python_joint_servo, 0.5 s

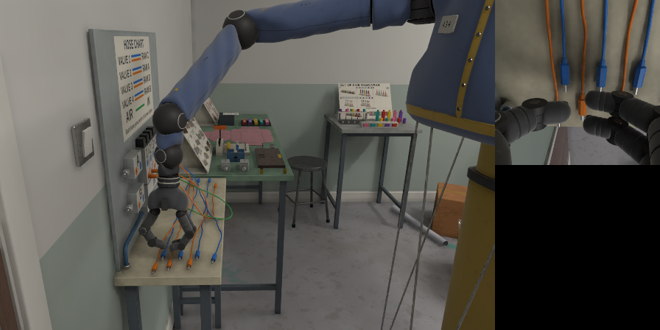R joints 83 30 -119 79 -47 1 -24, 863 -188 44, 7 16 -98, -97 26 -3, 14, tips 0 -19 158, 15 17 160, -15 17 160. Torso joints 916. Base. Camera 870 773 606, -22 -92 -32, -97 23 1
arm.servo_j([1.446, 0.518, -2.075, 1.382, -0.828, 0.022, -0.419])
arm.gripper.move(0.014)
arm.move_thumb(0.000, -0.019, 0.158)
arm.move_index(0.015, 0.017, 0.160)
arm.move_middle(-0.015, 0.017, 0.160)
torso.move(0.916)
base.move(0.000, 0.000, 0.000)

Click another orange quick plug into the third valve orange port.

arm.servo_j([1.432, 0.479, -2.095, 1.350, -0.805, 0.040, -0.515])
arm.move_middle(-0.015, 0.018, 0.160)
